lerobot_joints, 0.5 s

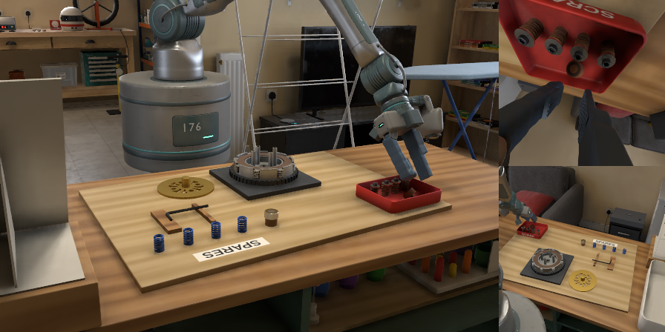R joints -26 60 81 -82 17 104, 763 271 78, 63 -2 -78, 4 100 0, 30. Torso joints 249. Base. Camera 1462 -563 431, -82 47 -32, 49 87 1
{"j1.pos": -25.6, "j2.pos": 60.1, "j3.pos": 81.5, "j4.pos": -81.7, "j5.pos": 17.1, "j6.pos": 103.7, "grip.pos": 33, "t1.pos": 248.6, "forward.pos": 0.0, "left.pos": 0.0, "turn_left.pos": 0.0}

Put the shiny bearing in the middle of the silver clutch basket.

{"j1.pos": -16.8, "j2.pos": 54.6, "j3.pos": 86.1, "j4.pos": -38.3, "j5.pos": 12.5, "j6.pos": 51.5, "grip.pos": 37, "t1.pos": 248.5, "forward.pos": 0.0, "left.pos": 0.1, "turn_left.pos": 0.0}
